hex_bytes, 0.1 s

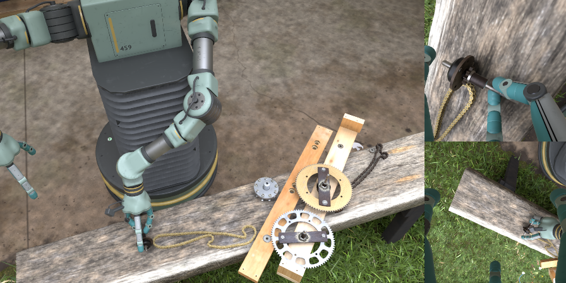R -516 853 568, 0 100 0, 96 0 29, 142, tips 0 -82 147, 71 41 147, -71 41 147. L -241 1175 567, 4 89 -45, -94 19 29, 55, tips 0 5 145, 74 -43 145, -12 -9 150. Camera 1196, -1 78 62, 100 1 0

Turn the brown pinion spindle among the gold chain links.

8008008008008008000008008008008008008008008008008187F37E6800800800B83800800800800800800800800800
